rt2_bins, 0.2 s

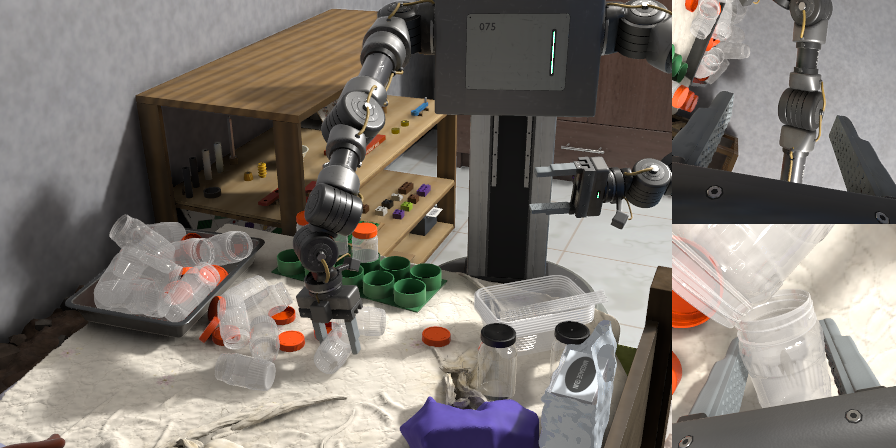R 678 -300 24, 2 18 -98, 22 96 18, 54. L 468 55 268, 26 -97 0, 22 6 97, 76. Base. Camera 1963 1 923, -88 -20 -44, -20 98 -5

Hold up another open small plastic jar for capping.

0 128 127 136 128 128 128 152 128 128 128 128 128 128 79 128 128 128
